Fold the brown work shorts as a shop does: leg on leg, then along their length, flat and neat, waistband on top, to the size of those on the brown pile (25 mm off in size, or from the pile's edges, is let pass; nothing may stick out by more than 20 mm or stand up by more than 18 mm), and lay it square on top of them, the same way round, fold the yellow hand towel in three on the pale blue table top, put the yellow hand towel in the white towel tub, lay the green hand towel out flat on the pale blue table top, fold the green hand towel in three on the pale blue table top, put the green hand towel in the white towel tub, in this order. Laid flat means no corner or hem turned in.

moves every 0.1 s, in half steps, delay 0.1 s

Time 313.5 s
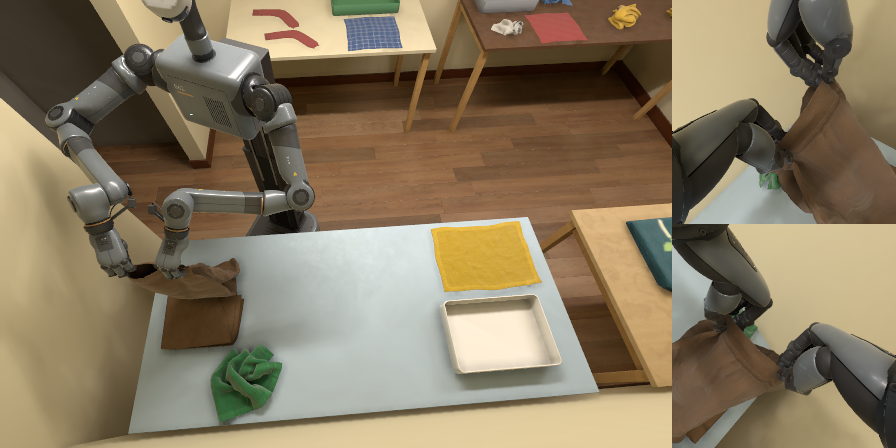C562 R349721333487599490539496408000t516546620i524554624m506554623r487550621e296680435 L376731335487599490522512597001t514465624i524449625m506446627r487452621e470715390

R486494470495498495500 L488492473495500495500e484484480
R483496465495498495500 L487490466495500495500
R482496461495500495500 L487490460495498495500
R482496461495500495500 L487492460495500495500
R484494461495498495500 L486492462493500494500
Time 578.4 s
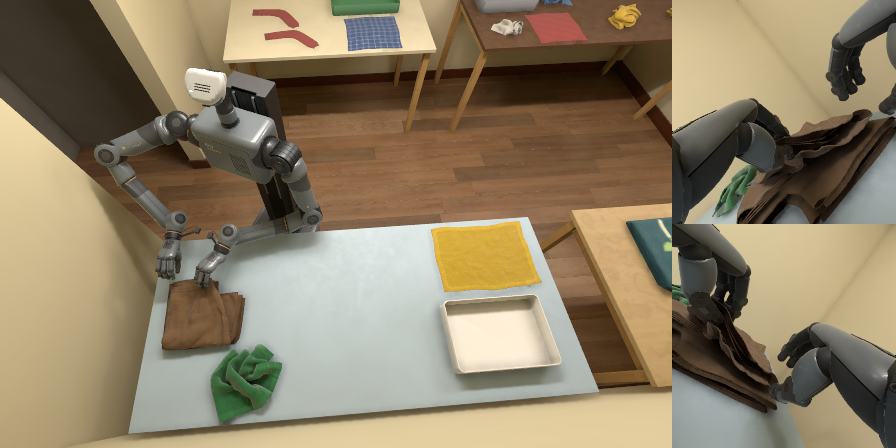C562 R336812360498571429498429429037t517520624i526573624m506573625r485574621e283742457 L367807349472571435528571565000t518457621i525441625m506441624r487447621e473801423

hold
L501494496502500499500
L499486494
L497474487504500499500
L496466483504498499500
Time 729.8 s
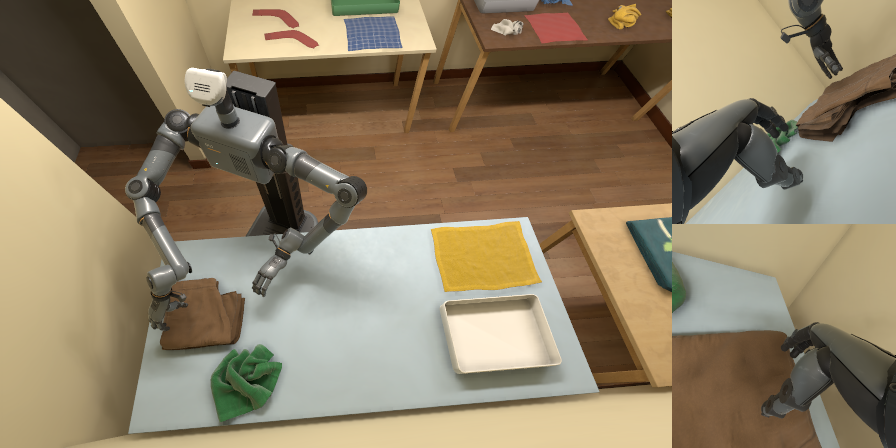C562 R348807315513599508441514420083t517497624i528596624m506596624r483597621e323746416 L426812347469579447541561568063t517493623i527413625m506414625r484413621e514728403

R498500481500476500500
R496498483500476500500
R494498482498476500500
R496498483498476500500
R495500485500476500500
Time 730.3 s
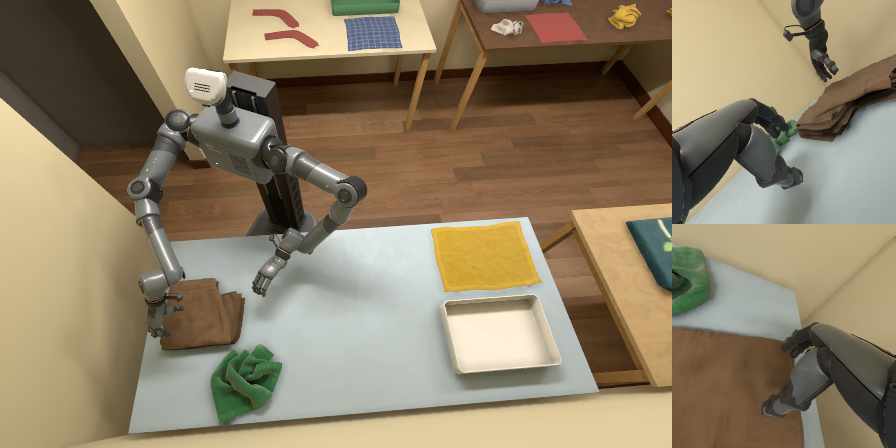C562 R347807310511599510461514409083t517497624i528596624m506596624r483597621e326746415 L426812347469579447541561568063t517493623i527413625m506414625r484413621e514728403

R495500487500476500500
R498500489500476500500
R499502494500478500500
R499518498500486500500
R498536500500494500500
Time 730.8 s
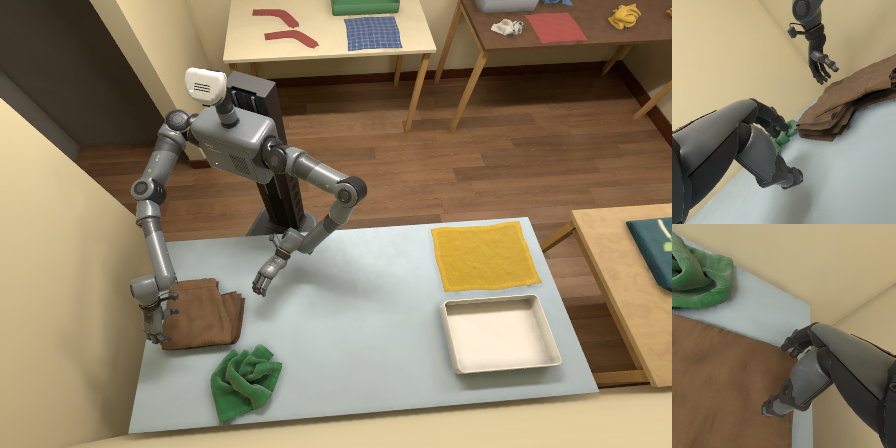C562 R347807307508599513482514403083t517497624i528596624m506596624r483597621e330746413 L426812347469579447541561568063t517493623i527413625m506414625r484413621e514728403

R500544500
R500540498
R500532498
R500524500
R500516502
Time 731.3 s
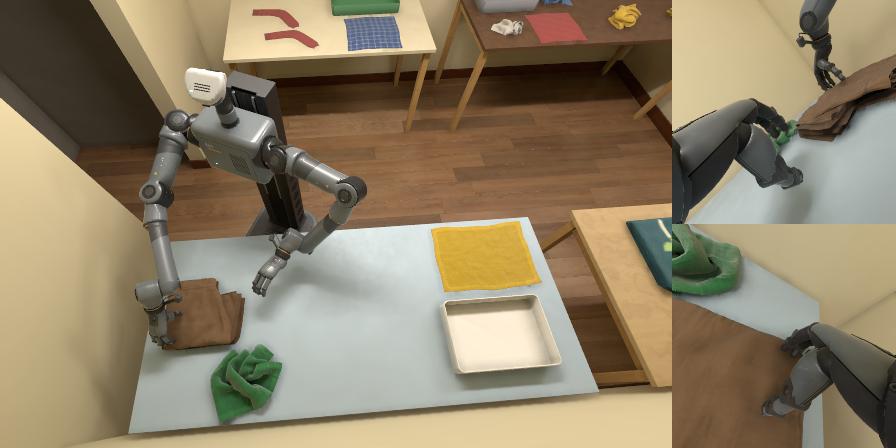C562 R347817307508599513483514402083t517497624i528596624m506596624r483597621e336750413 L426812347469579447541561568063t517493623i527413625m506414625r484413621e514728403

R500512502i500500501
R498510501500500500500m500500501
Rm500500501r500499500
R500504502
hold
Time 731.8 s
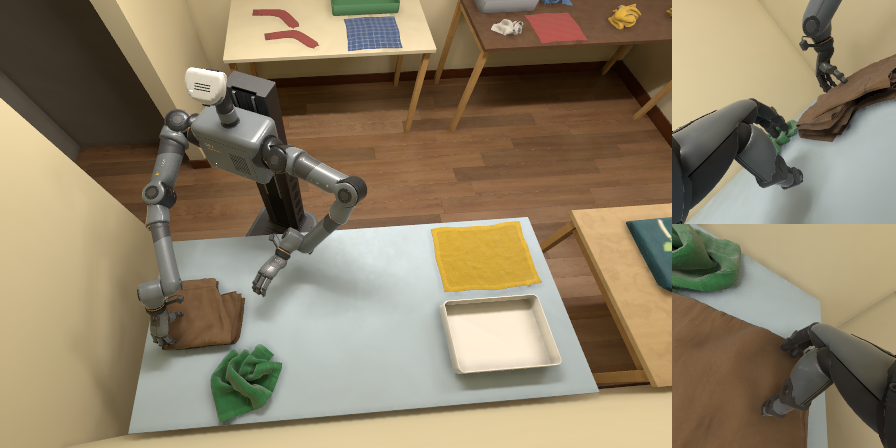C562 R347819307508599512483513402083t517497624i528596625m506597625r483596621e336750413 L426812347469579447541561568063t517493623i527413625m506414625r484413621e514728403

hold
R500508502
R501512502
R501512504i500500499
R499512504
R500510502r500501499
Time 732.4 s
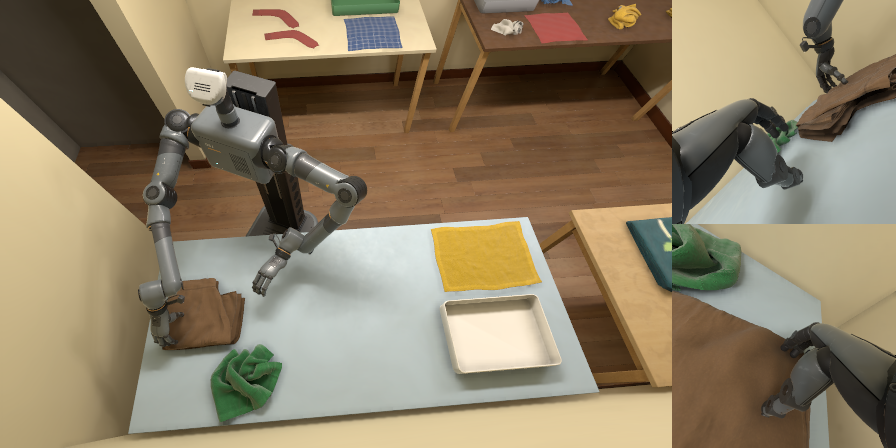C562 R347820307508599512483513402083t517497624i528596625m506597625r483596621e337751413 L427812347469579447541561568063t517493623i527413625m506414625r484413621e514728403

R501510502
R501510504
R499512504r500501500
R499512504i500500501
R501512504
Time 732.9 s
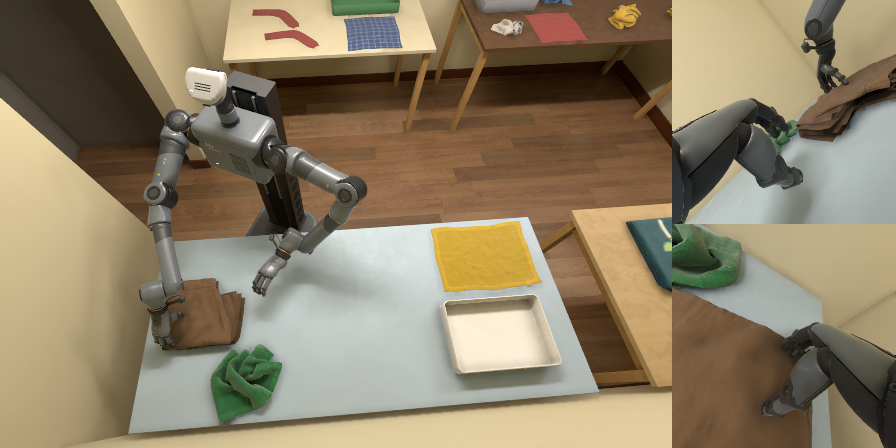C562 R347821307508599511483513402083t517497624i528597624m506596625r483596620e338752413 L427812348469579447541561568063t517493623i527413625m506414625r484413621e514728403

R499514504i500499501r500501501
R499514504
R501514504
L499502498
Rr500502500
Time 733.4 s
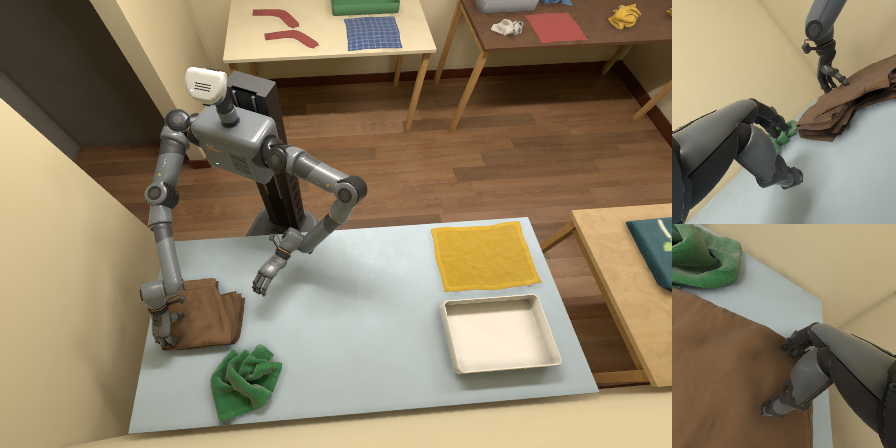C562 R347822307508599511483512402083t517497624i528596625m506597625r483596621e338752413 L426812348469579447541562568063t517493623i527413625m506414625r484413621e514728403

hold
R499502498500500500500
R500498502502500499500i500500499
R498496508507500497500r500501499
R498482508509500498500
R499466504
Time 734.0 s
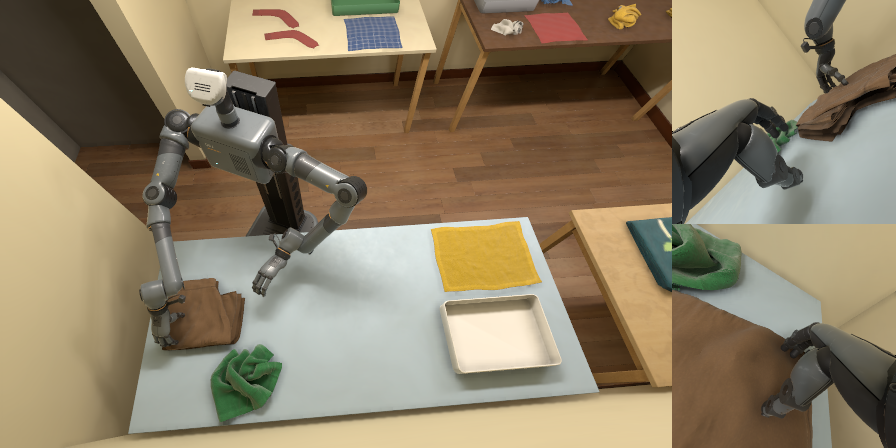C562 R347820307508599512483513402083t517497624i528596624m506596625r483597621e336751413 L426812347469579447541561568063t517493623i527413625m506414625r484413621e514728403

R501456502
R500454500502500499500r500499500
R498462500i500500501
R500472500
R500484500
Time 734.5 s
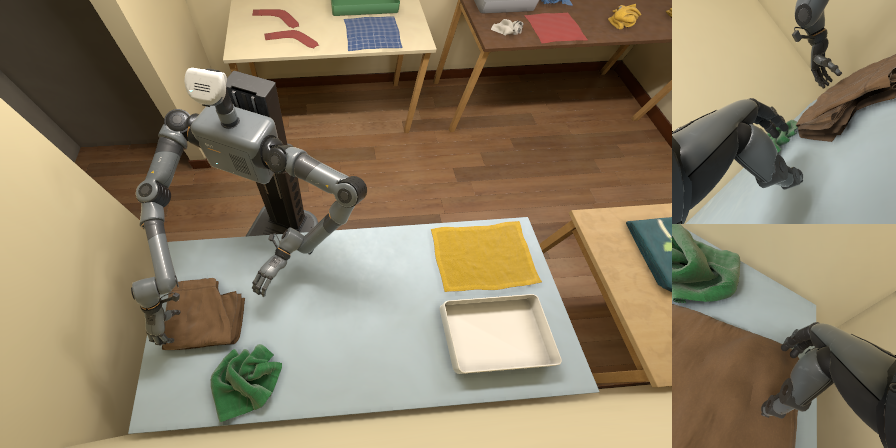C562 R347810307509599514483515403083t517497624i528597625m506597625r483597621e332747413 L426812347469579447541561568063t517493623i527413625m506414625r484413621e514728403

hold
hold
hold
R520500503
R542500506
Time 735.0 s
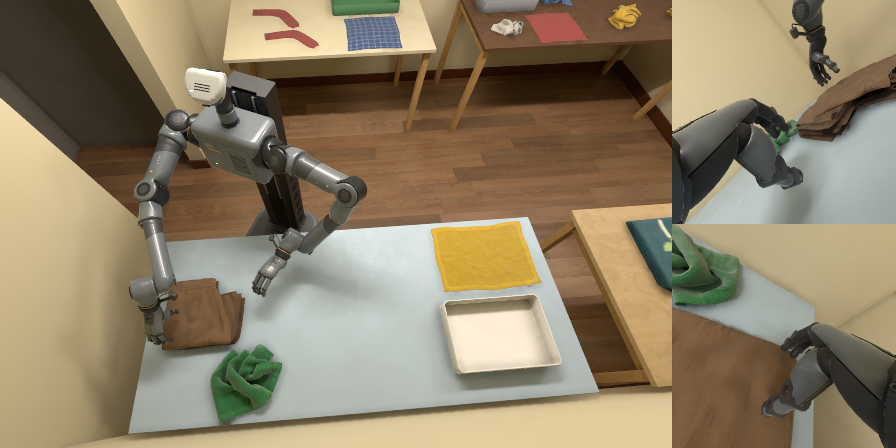C562 R348808307509599514483515403083t517497624i528596625m506597625r483597621e332746413 L426812347469579447541561568063t517493623i527413625m506414625r484413621e514728403

R562502508
R570502508500502500500
R556504507
R534510504498500501500
R514532503
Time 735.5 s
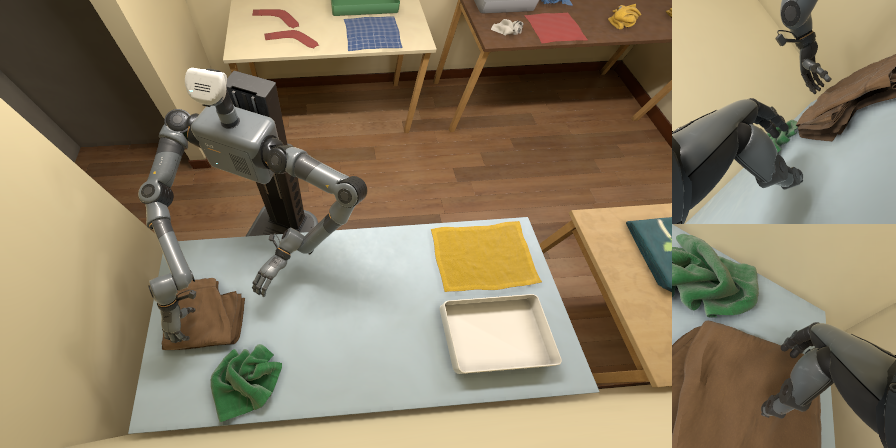C562 R363809309508599513483515403083t517497624i528596625m506597625r483597621e335748413 L427812347469579447540561568063t517493623i527413625m506414625r484413621e514728403

R504552501e518514500
R500548500
R500530500
R500516500
hold
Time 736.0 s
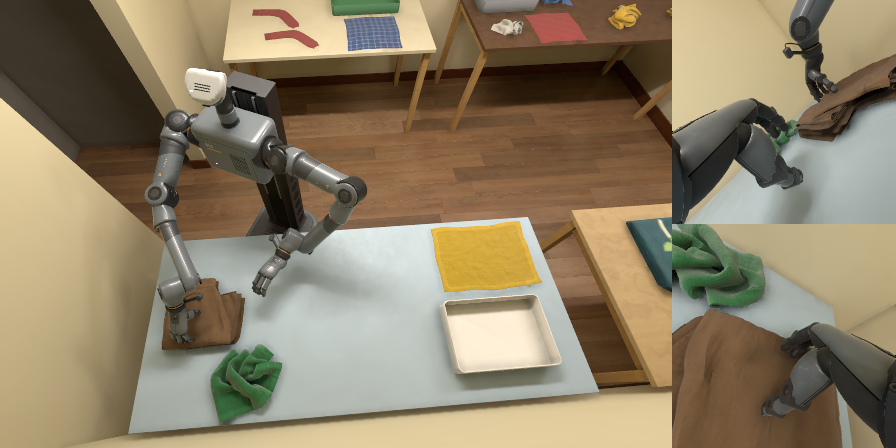C562 R364819309508599513483514402083t517497624i528596625m506596625r483597621e339751413 L426812347469579447541561568063t517493623i527413625m506414625r484413621e514728403

hold
Rm500500499
R500502502i500500499r500500501
R500506502
R500510502m500501500
R501510502
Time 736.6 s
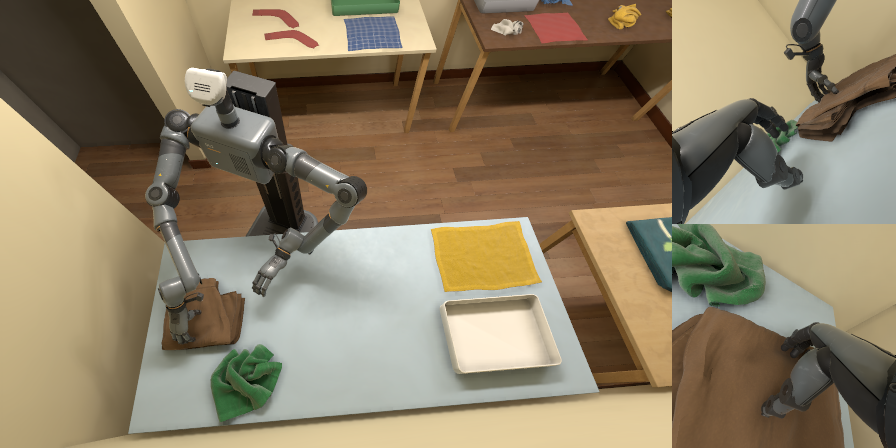C562 R363820309508599513483514402083t517497624i528596624m506596624r483596622e339752413 L426812347469579447541561568063t517493623i527413625m506414625r484413621e514728403

R502510500
R500510500m500501501
R501512502i500499501
R501512502r500500499
R500512502
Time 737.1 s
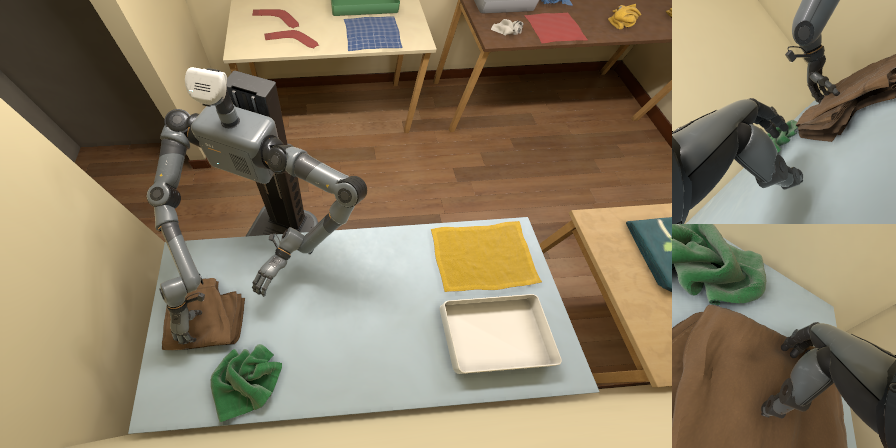C562 R364821309508599512483513402083t517497624i528596625m506596624r483596621e340752413 L426812348469579447541561568063t517493623i527413625m506414625r484413621e514728403

R501514502
Rr500501500
R501514504
hold
hold
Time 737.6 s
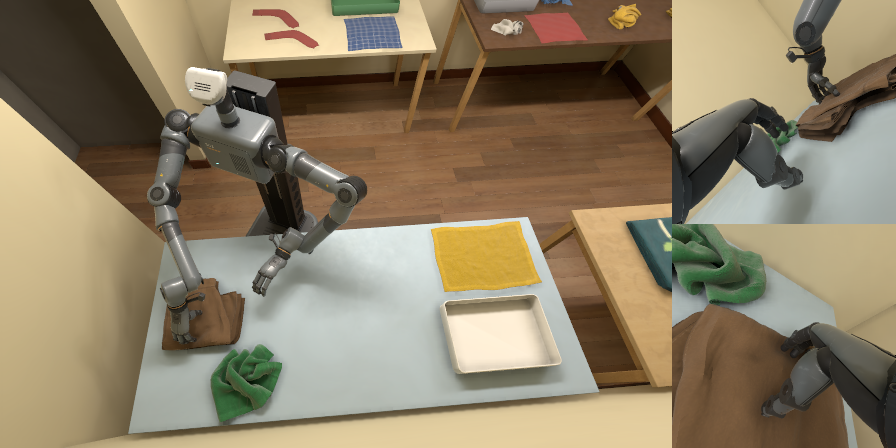C562 R364821309508599511483512402083t517497624i528596625m506596624r483597621e340753413 L426812348469579447541562568063t517493623i527413625m506414625r484413621e514728403

R500500500502500499500t499500500
R500496502505500497500
R499488504507500497500r500500501
R500474502
R500464500504500499500m500501501
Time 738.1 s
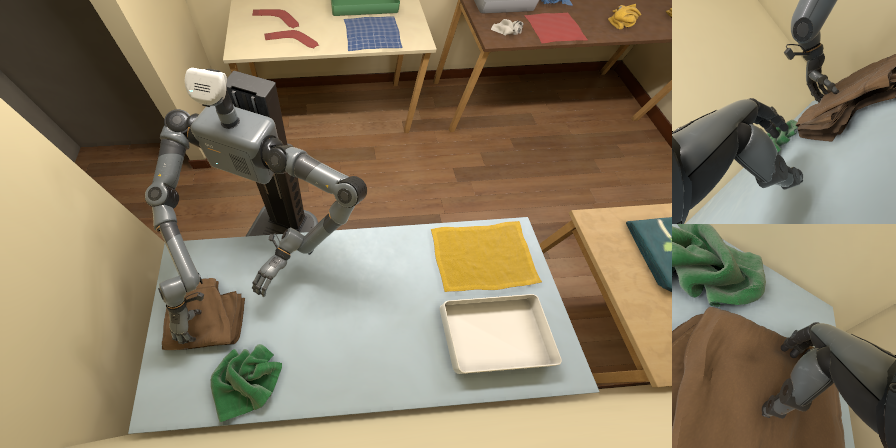C562 R363818309508599513483514403083t516497624i528596625m506597625r483597621e338751413 L426812347469579447541561568063t517493623i527413625m506414625r484413621e514728403

R500462500
R502470500502498499500m500499500
R500478500r500500499
R498488500m500499499
hold
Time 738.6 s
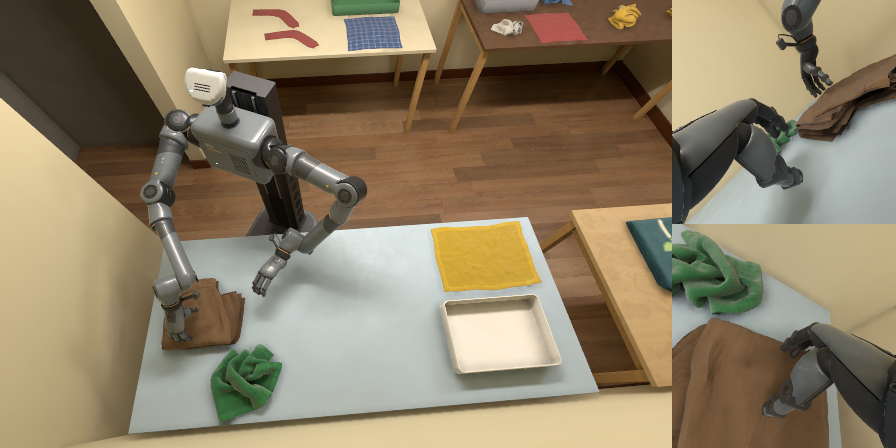C562 R364811309509599515483516403083t516497624i528596625m506596625r483596621e336748412 L426812347469579447541561568063t517493623i527413625m506414625r484413621e514728403

hold
R500500502500502500500
R496498501500504500500
R491498502500506500500
R489498504500508500500
R485498505500514500500
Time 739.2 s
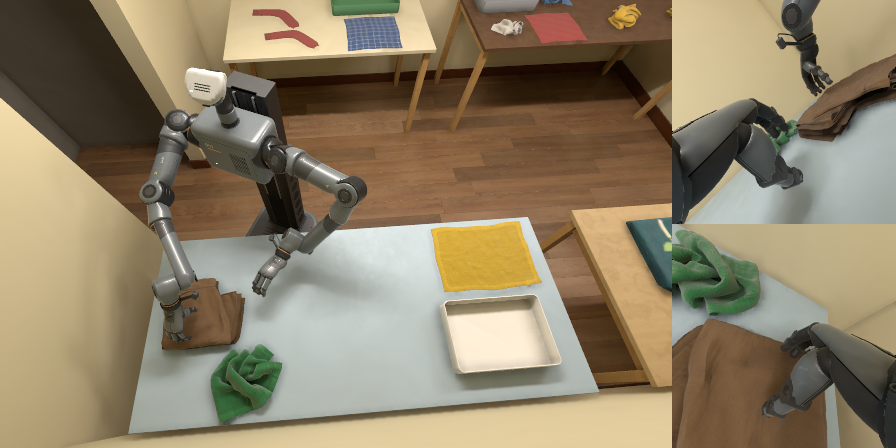C562 R362811309509599514480516403083t516497624i528596625m506596624r483597621e335748413 L426812347469579447541561568063t517493623i527413625m506414625r484413621e514728403

R480498506500516500500
R478498505500520500500
R476496507500522500500
R476496507500524500500
R476498507500526500500
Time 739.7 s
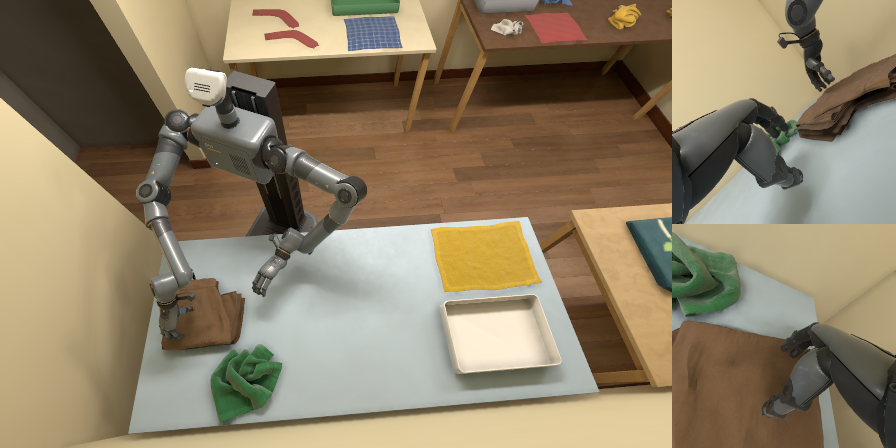C562 R357810311512599512463516408083t516497624i528596625m506596624r483597621e330749414 L426812347469579447541561568063t517493623i527413625m506414625r484413621e514728403

R478498505500524500500e491496502
R478498505500524500500e492494500
R480496506500526502500
R482498506500526502500
R485498505500524500500
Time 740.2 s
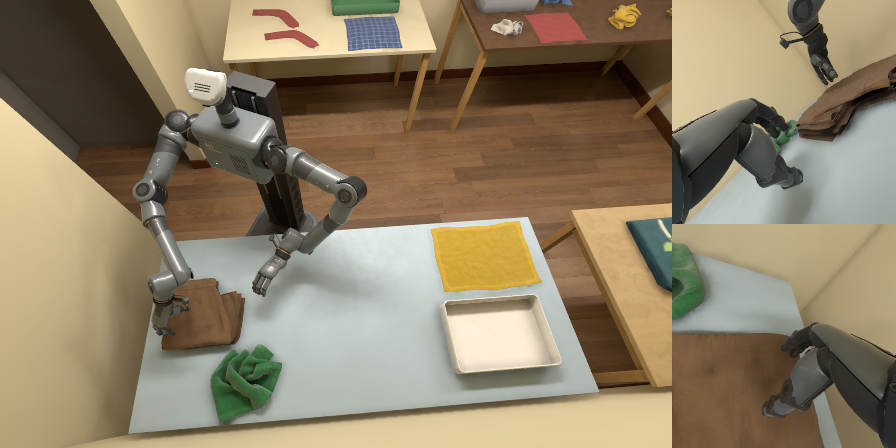C562 R351809312514599508442515420083t516497624i528596625m506596624r483597621e329748414 L426812347469579447541561568063t517493623i527413625m506414625r484413621e514728403

R487500505500524500500
R489500504500524500500
R489500504500524500500
R491498502500526502500
R491500502500526502500
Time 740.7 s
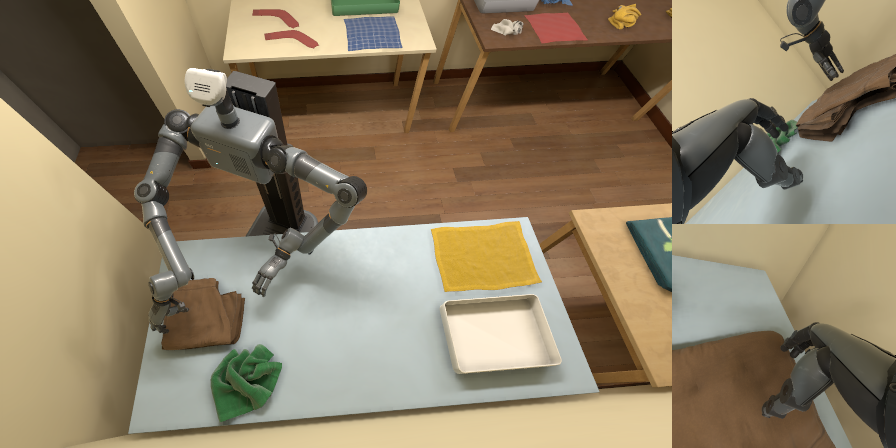C562 R347809313516599505425515436083t516497624i528596625m506596624r483597621e331749414 L426812347469579447541561568063t517493623i527413625m506414625r484413621e514728403

R495500503500524500500
R495500503500524500500
R496502501500524500500
R498508501500520500500
R500524500500512502500
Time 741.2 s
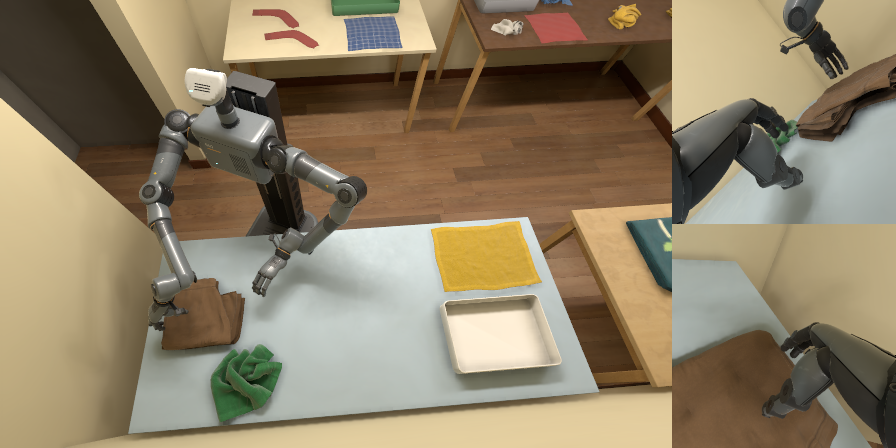C562 R346810313516599501412515455083t516497624i528596625m506596624r483597621e337749413 L426812347469579447541561568063t517493623i527413625m506414625r484413621e514728403

R500538500
R500538500500500500500
R500532500
R500522500
R500512500
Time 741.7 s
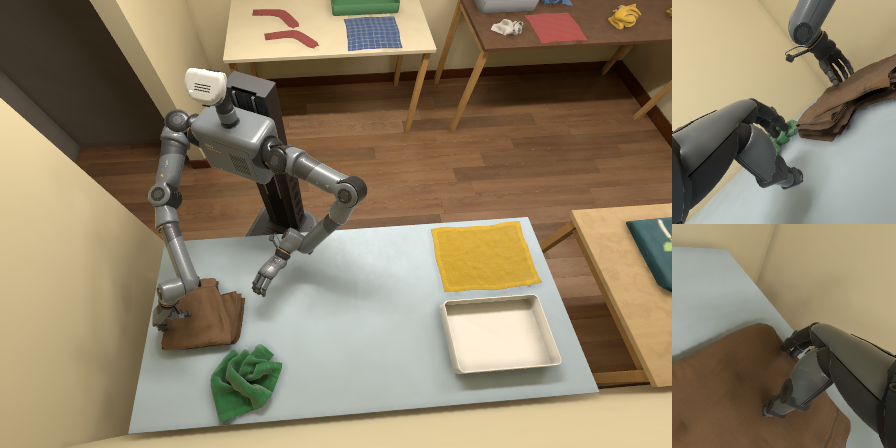C562 R346818313515599501410514458083t516497624i528596625m506596624r483597621e343752413 L426812347469579447541561568063t517493623i527413625m506414625r484413621e514728403

hold
R500502502
hold
hold
hold
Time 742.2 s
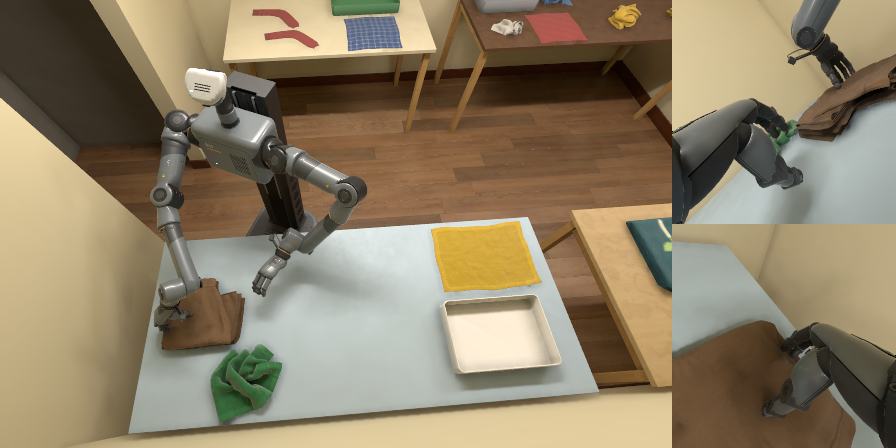C562 R346819314515599500410514458083t516497624i528596625m506596624r483597621e343753413 L426812347469579447541561568063t517493623i527413625m506414625r484413621e514728403

R502504500
R502510500
R502514500
R502514500
R504514499i500501500
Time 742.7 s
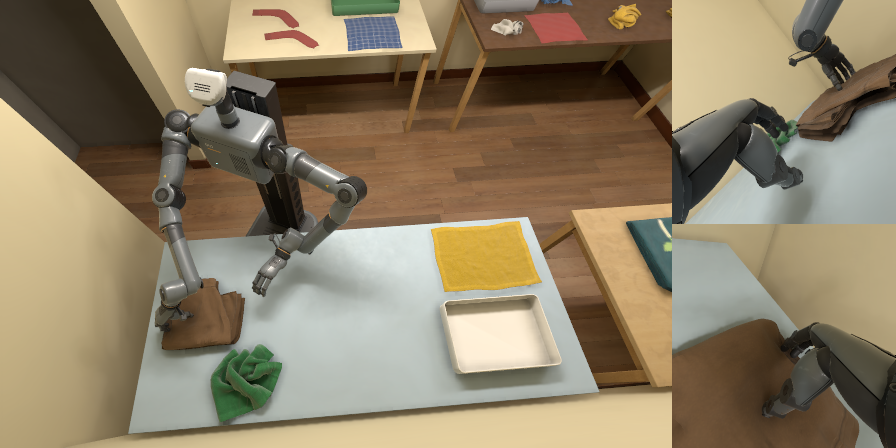C562 R347822313515599500410514458083t516497624i528596625m506597624r483597621e345754413 L426812347469579447541561568063t517493623i527413625m506414625r484413621e514728403

R502512500
R502512500
Rt501500500
R502512500m500499501
R501514502i500500499r500499501
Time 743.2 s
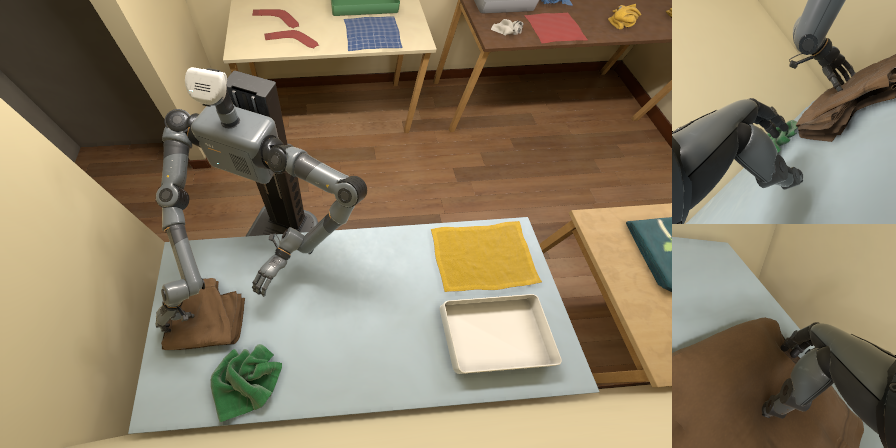C562 R347822313514599500410513458083t517497624i528596625m506597624r483597621e348754413 L426812348469579447541561568063t517493623i527413625m506414625r484413621e514728403

hold
R502514500
R502514500i500501500
Rm500499501
hold
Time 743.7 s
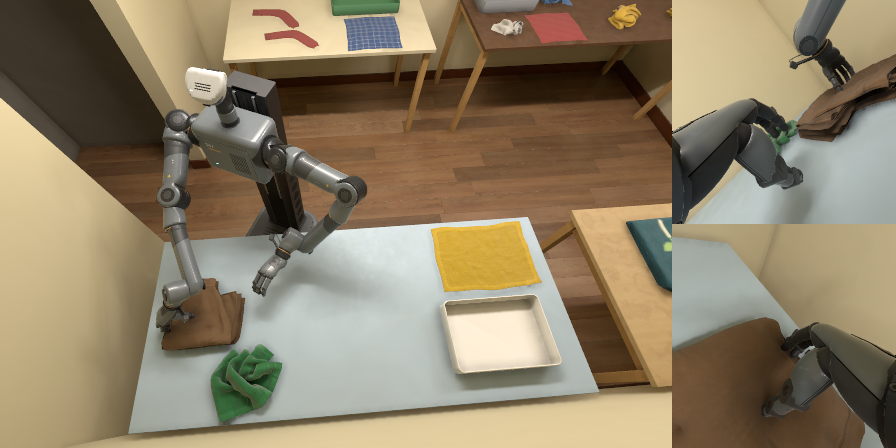C562 R347823313514599500410512458083t517497624i528596624m506597625r483596621e348754413 L427812348469579447541562568063t517493623i527413625m506414625r484413621e514728403

hold
R500500500500500498500
R502494500503500495500
R501484502
R501468502i500500501
R500460502501500496500
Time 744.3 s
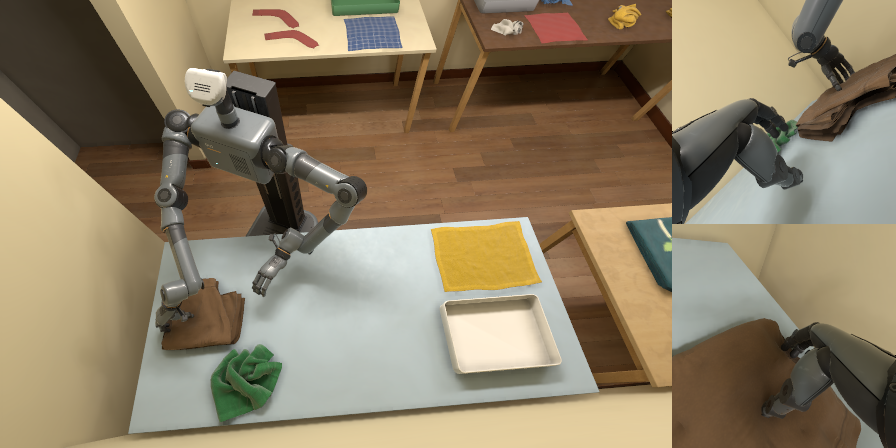C562 R347820313515599501410514458084t517497624i528597624m506596625r483596622e343753413 L426812347469579447541561568063t517493623i527413625m506414625r484413621e514728403

R498458500m500500499
R498466500i500499500
R500476500
R500488500
R500496500500500498500
